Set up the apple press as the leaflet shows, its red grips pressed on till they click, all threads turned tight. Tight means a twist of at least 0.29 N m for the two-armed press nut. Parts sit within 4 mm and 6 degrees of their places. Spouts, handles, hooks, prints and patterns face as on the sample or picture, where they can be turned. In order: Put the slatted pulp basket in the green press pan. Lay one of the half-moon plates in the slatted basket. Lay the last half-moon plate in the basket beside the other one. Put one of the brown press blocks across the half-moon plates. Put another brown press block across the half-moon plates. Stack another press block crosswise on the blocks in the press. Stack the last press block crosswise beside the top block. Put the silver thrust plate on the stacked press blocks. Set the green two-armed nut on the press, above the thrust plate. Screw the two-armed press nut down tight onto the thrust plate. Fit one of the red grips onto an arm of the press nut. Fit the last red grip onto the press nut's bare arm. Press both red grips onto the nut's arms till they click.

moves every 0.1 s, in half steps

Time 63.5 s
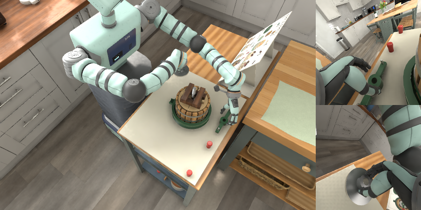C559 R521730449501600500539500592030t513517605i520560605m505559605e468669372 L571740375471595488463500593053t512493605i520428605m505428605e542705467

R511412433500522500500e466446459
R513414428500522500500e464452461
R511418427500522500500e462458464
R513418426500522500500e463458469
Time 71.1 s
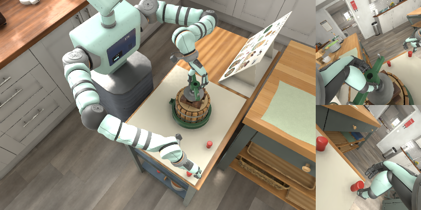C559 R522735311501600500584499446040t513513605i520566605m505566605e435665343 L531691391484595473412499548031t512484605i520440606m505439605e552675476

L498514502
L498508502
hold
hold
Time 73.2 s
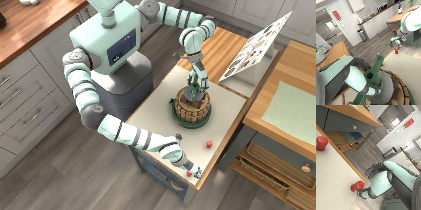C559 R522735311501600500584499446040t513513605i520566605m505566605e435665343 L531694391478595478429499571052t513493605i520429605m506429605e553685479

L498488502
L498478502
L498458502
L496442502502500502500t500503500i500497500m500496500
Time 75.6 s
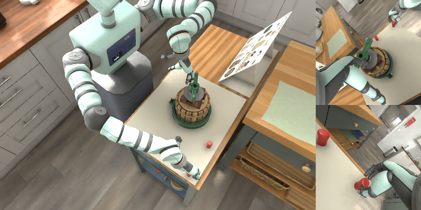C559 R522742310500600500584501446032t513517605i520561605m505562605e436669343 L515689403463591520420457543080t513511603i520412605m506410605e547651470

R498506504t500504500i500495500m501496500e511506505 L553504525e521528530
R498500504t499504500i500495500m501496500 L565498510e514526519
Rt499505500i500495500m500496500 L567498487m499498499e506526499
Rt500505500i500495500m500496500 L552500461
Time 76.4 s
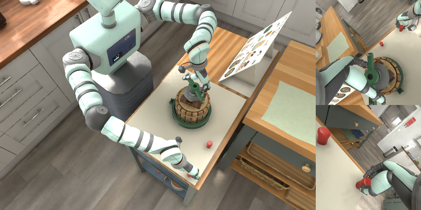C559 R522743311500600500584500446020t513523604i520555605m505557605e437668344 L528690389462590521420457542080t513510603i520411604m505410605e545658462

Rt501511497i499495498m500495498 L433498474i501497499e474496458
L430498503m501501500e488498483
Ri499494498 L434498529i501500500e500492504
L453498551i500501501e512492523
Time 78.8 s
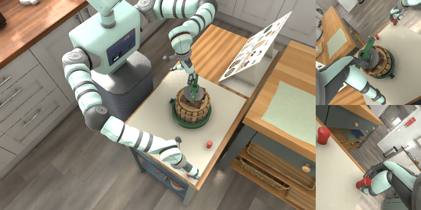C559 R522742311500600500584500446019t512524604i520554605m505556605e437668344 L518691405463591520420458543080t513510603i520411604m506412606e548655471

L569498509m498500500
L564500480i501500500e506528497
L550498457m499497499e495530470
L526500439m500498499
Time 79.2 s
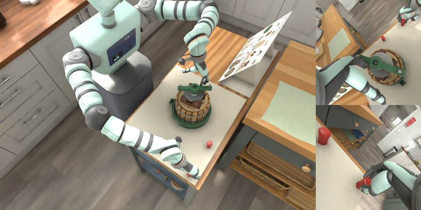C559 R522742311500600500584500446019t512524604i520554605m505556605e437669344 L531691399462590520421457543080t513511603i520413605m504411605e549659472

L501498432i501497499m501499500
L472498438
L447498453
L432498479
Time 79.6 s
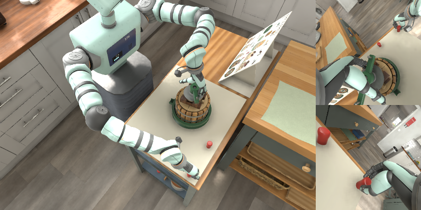C559 R522743310500600500584500446019t512524604i520554605m505556605e437668344 L524692387463590521420457543080t513511603i520409604m505411606e543659459

L428498503
L437498530e500494502
L453496549i500501500e512496521
L473496537
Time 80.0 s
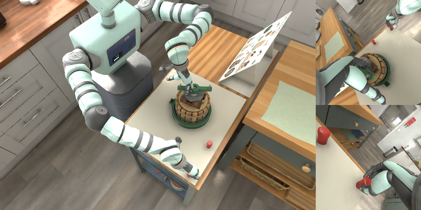C559 R522742310500600500584500446019t512524604i520554605m505556605e437668344 L512692393463591520420458543080t513511603i520411604m506410605e543656460

Lm500503500
Lm500501500
hold
L500498502m500499500
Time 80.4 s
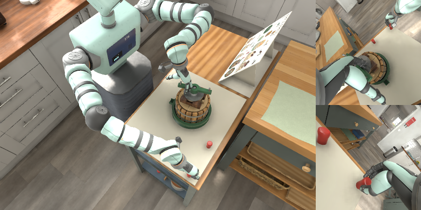C559 R522743310500600500584500446019t512524604i520554605m505556605e437669344 L512692393463591520420458543080t513510603i520411604m505411605e543656460

hold
L498496504
R496494504
hold
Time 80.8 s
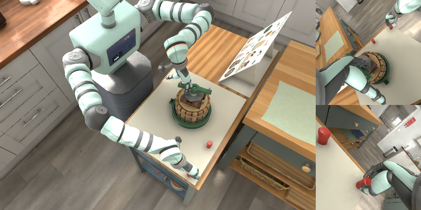C559 R522742311500600500584500446019t512524604i520554605m505556605e437668344 L511692394463591520420458543080t513511603i520411604m505410605e543656460

hold
hold
L503498534
L512498565
L535498567
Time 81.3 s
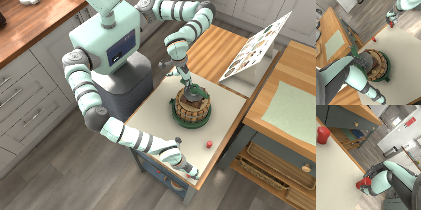C559 R522743310500600500584500446019t512524604i520554605m505556605e437668344 L512692399463591520420458544080t513511603i520411604m508411605e546655466

L557498551m497500500e527518554
L570500519m497499500e517524528
R500498502 L569500489m499499500e506524503
L554500460e495524474
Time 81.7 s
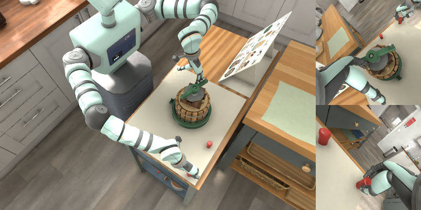C559 R522742311500600500584500446019t512524604i520554605m505556605e437668344 L527692404462590520421457543080t513511603i520412604m505411606e550659474

L534500440i500499500e485520453
L505500431e474514436
L477498434e467506433
L461496452e471502447
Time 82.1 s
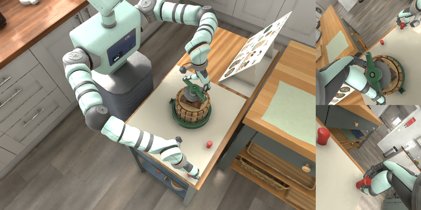C559 R522742311500600500584500446019t512524604i520554605m505556605e437668344 L529693390462590521420457543080t513511603i519411604m505410606e545661462

L455498472
L461496488i501500500
L468498499
L474496505
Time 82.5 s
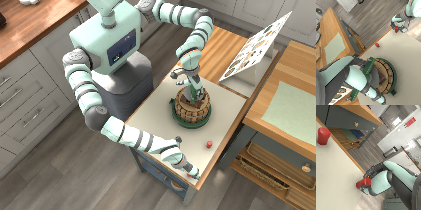C559 R522742311500600500584500446019t512524604i520554605m505556605e437668344 L522693386463591520420458543080t513511603i519407603m505410605e542659457

L474496505i502504501
L477496506i502506502m501503500
L478496506i502508503
L482496506i502510503m501507501
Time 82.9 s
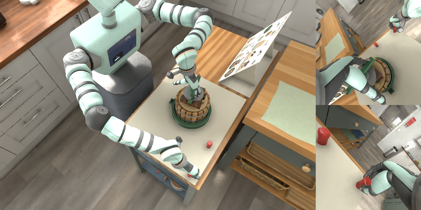C559 R522742311499600500584501446019t512524604i520554605m505556605e437668343 L519693386463591520420458542080t513511603i519404601m505405604e541658457

L488496505i502511504m502509502
L508496501i502513504m502510502
L526496499i501514505m501511502
L522498500i500513504m501509502
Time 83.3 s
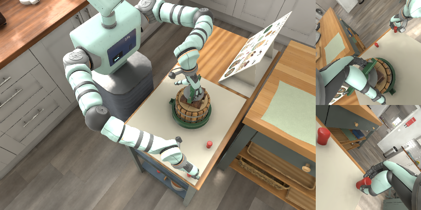C559 R522742311500600500584500446019t512524604i520554605m505556605e437668343 L521693386463591520420458543080t513511603i521410603m506410605e542659457

Li499510503m500501501
Li499508502m499497500
Li499507501m499495499
L498496504
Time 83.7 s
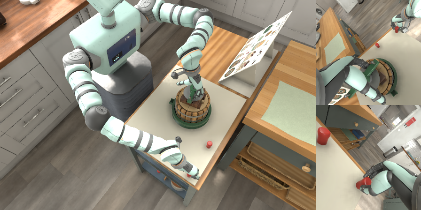C559 R522742311500600500584500446019t512524604i520554605m505556605e437668344 L523693386463591520420458543080t513510603i521419607m506412606e542659457

Li499504500
hold
Li498504501
Li498505501
hold
Li499504501
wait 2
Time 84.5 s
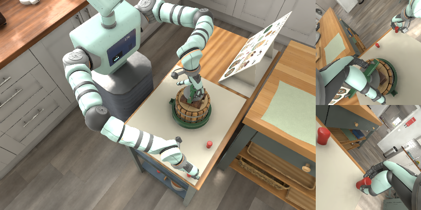C559 R522742311500600500584500446019t512524604i520554605m505556605e437668344 L523693386463591520420458543080t513510603i519419606m505410605e542659457

Li499504500
Li499503500
hold
Li499503501
Li499504501
hold
Li500504500
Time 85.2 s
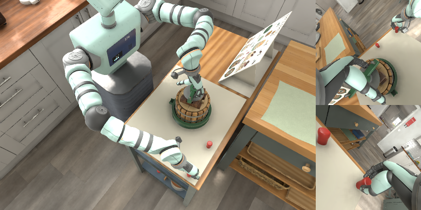C559 R522742311500600500584500446019t512524604i520554605m505556605e437668344 L523693386463591520420458543080t513510603i519419606m505410605e542659457

Li500503500
hold
Li500504501
Li500505501
hold
hold
Li500505501
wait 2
L496496504
L486496503
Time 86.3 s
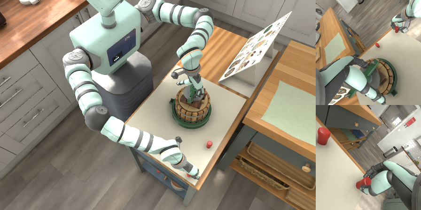C559 R522742311500600500584500446019t512524604i520554605m505556605e437668344 L523693386463591520420458543080t513510603i520419606m505410605e542659457

L474498505i500504501
L471498507i500506501
L471498507e495506490
L473498507i502513503e497510492
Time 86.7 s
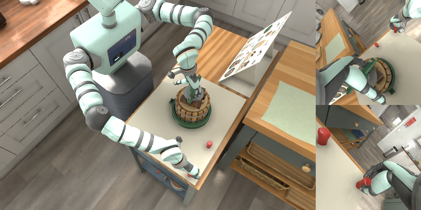C559 R522742311499600500584501446019t512524604i520554605m505556605e437668344 L520693386464591520419459542080t513510603i518409603m505408605e541658457

L473498509i502517504
Lm500505501
L486498505i502517504
L510500499i503517504m500507502
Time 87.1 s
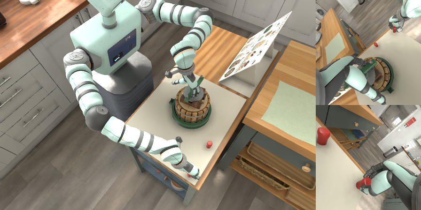C559 R522742311499600500584501446019t512524604i520554605m505556605e437668343 L518693387464591520419459542080t513511603i518409603m505406604e542658457

L532498495
L526498497
Lm500499500
hold
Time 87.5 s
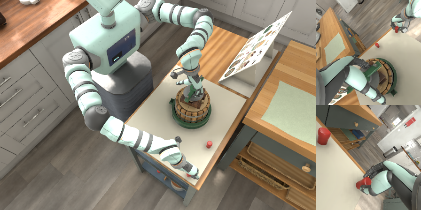C559 R522742311500600500584500446019t512524604i520554605m505556605e437668344 L522693386463591520420458543079t513511603i521424607m505413606e542659457

Li499501500m500498499
Li499499500
Li498498500
L500496504i499495499m500499500
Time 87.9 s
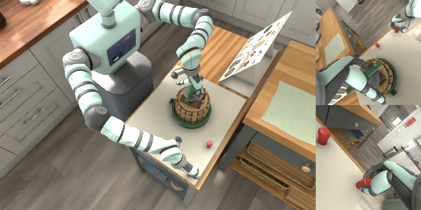C559 R522742311500600500584500446019t512524604i520554605m505556605e437668344 L523693386463591520420458543080t513510603i520423607m505411605e542660457

Li499490498
Li500489498
Li500492498
Li500496499
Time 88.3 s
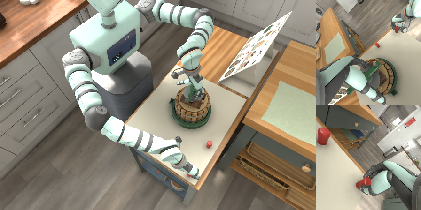C559 R522742311500600500584500446019t512524604i520554605m505556605e437668344 L523693386463591520420458543080t513510603i520413605m505410605e542660457

hold
R498490504 L498486504
R498478504 L498468504
R497458514500496500500 L498452502
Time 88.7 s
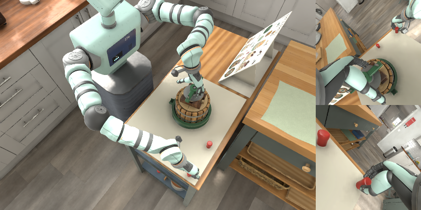C559 R522740311500600500584500446019t512524604i520554605m505556605e437667343 L523688386463591520420457543080t513510603i520411604m505410605e542657457

R500434536500490500500 L498444502
R500422558500484500500 L512442515498506498500t500491501i500505501m500505500e496478502
R499420574500480500500 L536442537497520494500
R500422584500478500500 L560454554495530492500t500492501i500506501m500505500
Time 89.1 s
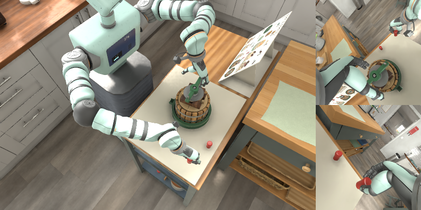C559 R522724323500600500590500457019t512524604i520554605m505556605e432657343 L528676391467592522424460551075t513503604i520416605m505414605e542651460

R503424590500478500500 L575472567493532493500t500495500i500505500m500505500
R503426590502478502500e493454509 L583486572493534493500t500495500i500505500m500505500e542544564
R501426588502478502500 L583494572493534493500t500495500i500504500m500505500
R500422584500478500500 L581500572493534493500t500495500i500504500m500505500
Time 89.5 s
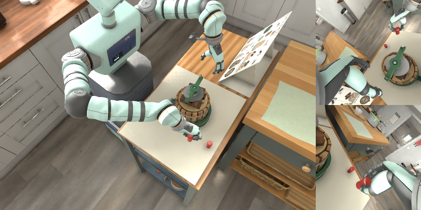C559 R523708342500600500596500472019t512524604i520554605m505556605e428646345 L547674406478595524438468572064t513497604i520421605m505420605e551658476

R500418582500478500500 L578502575493534493500t500495500i500504500m500505500
R500418582502476502500 L569504570493530495500t500495500i500504500m500505500e517554553
R500420582502476502500 L558504559495526494500t500495500i500504500m500505500e510548539
R500426584502478500500 L540504538498518496500t500496500i500504500m500505500e505532526
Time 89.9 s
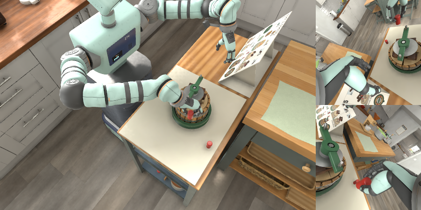C559 R523690360500600500599500489019t512524604i520554605m505556605e427637348 L562676420487597522454474585053t513492605i520426605m505426605e555669489

R499434591502478500500 L516502517t500496500i500504500m500505500e503516506
R498444583500480500500 Lt500496500i500504500m500505500
R496460565500484500500 Lt500496500i501504500m500505500
R496474543502490500500 Lt500496500i501505500m500505500
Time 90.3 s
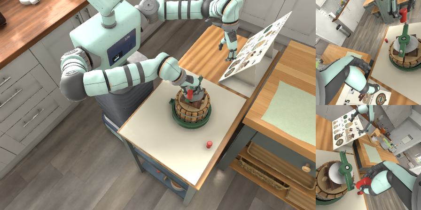C559 R523680376500600500600500503019t512524604i520554605m505556605e429632353 L563676421488597523455474586043t513487605i520431605m505432605e555671491

Lt500497500i500505500m500505500
Lt500497500i500505500m500505500
Lt500496500i500505500m500505500
R498496500 Li500505500m500505500
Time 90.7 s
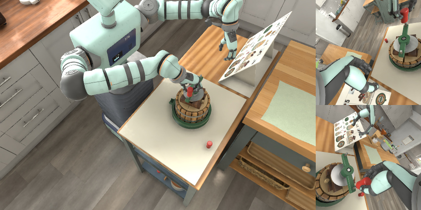C559 R523680377500600500600500504019t512524604i520554605m505556605e429631353 L563676421488597523455474586033t513483605i520437605m505438605e555671490

Lt500496500i500506500m500505500
Lt500496500i500506500m500505500
R498498498 L496496498t500496500i500506500m500505500
Lt500496500i500506500m500505500
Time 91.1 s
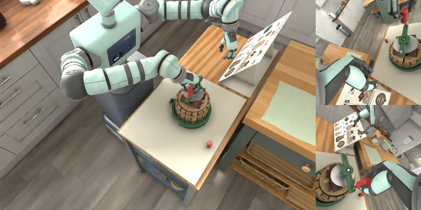C559 R523680377500600500600500504019t512524604i520554605m505556605e429631353 L563676421488597523455474586022t513479605i520444606m505444605e555670490

Lt500496500i500506500m500505500
Lt500495500i500506500m500505500
Lt500495500i500506500m500505500
Lt500495500i500506500m500505500
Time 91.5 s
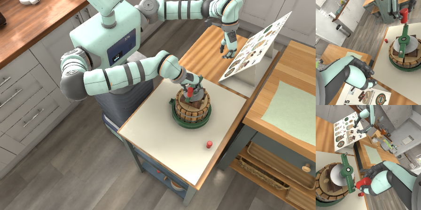C559 R523680377500600500600500504019t512524604i520554605m505556605e429632353 L563676420488597523455474586011t513474605i520451606m505450605e555670490

Lt499495500i500506500m500505500
Lt499495500i500506500m500505500
Lt500495500m500505500
R496498500 Lt500495500m500505500
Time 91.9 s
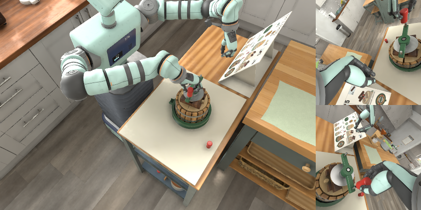C559 R523680377500600500600500504019t512524604i520554605m505556605e429632353 L563676420488597523455474586000t513468605i520457606m505456606e555670490

R492502503500500502500 Lt500494500
R490508505498500504500 Lt500497499i499502499m500501499
R492512505 Lt501493498i499504499m500503498
R496514502500500502500 Lt500495498i499502499
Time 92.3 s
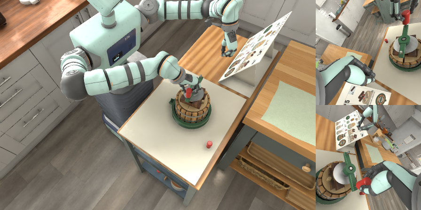C559 R522682378498600500600502504019t512524604i520554605m505556605e430632353 L563676421488597523455474586000t513465604i520458605m505458605e555670490

R496516500 Li499502499
R496516500 Lm500502499
R498514500
R498512500
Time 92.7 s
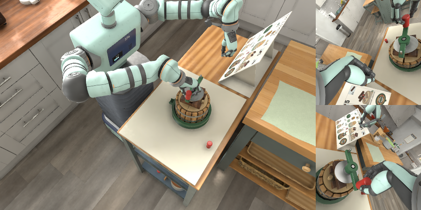C559 R522686378497600500600503504019t512524604i520554605m505556605e430633352 L563676420488597523455474586000t513465604i520458605m505458605e555670490

hold
hold
hold
Rt501505499i500498500m500497500
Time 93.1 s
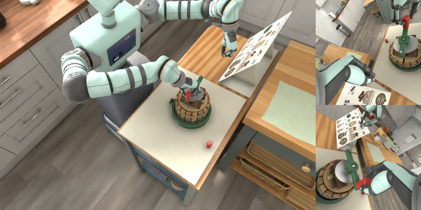C559 R522687378497600500600503504019t512524604i520554605m505556605e430634352 L563676420488597523455474586000t513465604i520458605m505458605e555670490

Rt500501500i500499500m500499500
Rt500499500i500501500m500501500
Rt500498500i500502500m500502500
Rt500498500m500503500
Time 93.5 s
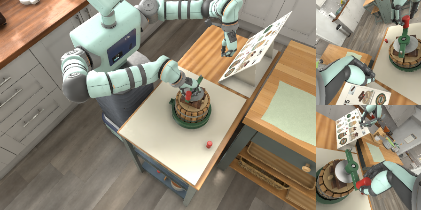C559 R522687378497600500600503504023t512522605i520556605m505558605e430634352 L563676420488597523455474586000t513465604i520458605m505458605e555670490

Rt500497500i500503500m500503500
Rt500494500i500506500m500505500
Rm500503500
R496498502t501496500i500504500m500502500
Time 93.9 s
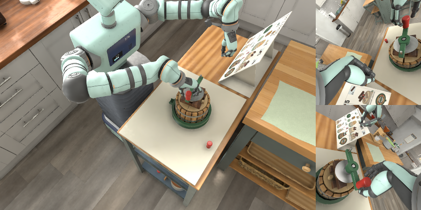C559 R522687378497600500600503504033t512517605i520561605m505562605e430634352 L563676420488597523455474586000t513465604i520458605m505458605e555670490

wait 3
R498496500
hold
R498492500e502498502
R498484500e503492506
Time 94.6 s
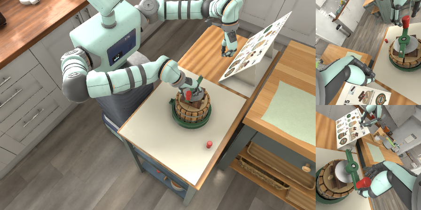C559 R522686378497600500600503504034t513516605i520562605m505563605e430633352 L563676420488597523455474586000t513465604i520458605m505458605e555670490

R496474502
R496466502
R506468483t500497500i500503500m500503500
R524484453500502498500
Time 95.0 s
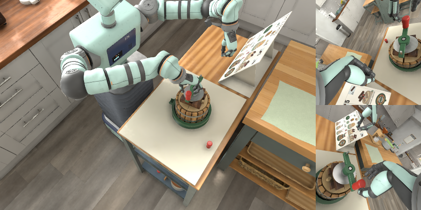C559 R523680376497600500600503504035t513515605i520563605m505563605e430631353 L563676421488597523455474586000t513465604i520458605m505458605e555670490

R536514434500504498500t500498500
R539550430
R536572432500504498500
R530584439498506498500
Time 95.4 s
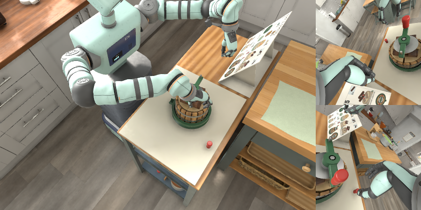C559 R532690362498600501600502501040t513513605i520565605m505566605e436641350 L563676420488597523455474586000t513465604i520458605m505458605e555670490

R525588445498504498500e529560491
R523592451500504496500e532558495
R524594455500504496500e532566497
R526596459498504498500
